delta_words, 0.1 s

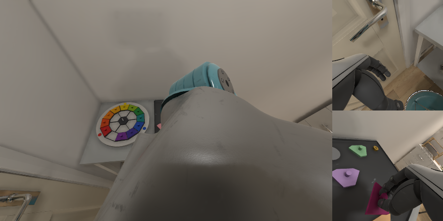R 185 571 388, 1 100 0, 91 -1 42, 4, tips 16 35 124, 24 56 126, 7 51 125. L -297 500 -98, 44 88 18, 90 -44 -5, 60, tips 15 -9 124, 21 -84 125, 4 -84 125. Base. Head -73 52. Camera 673, 0 78 62, 100 0 0

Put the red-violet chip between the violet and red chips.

R left 68 near 10 ccw 16 tipleft 1 close 4t501510498i499494498m500497498 L right 0 open 1t500500500i500500500m500500500 B500500500
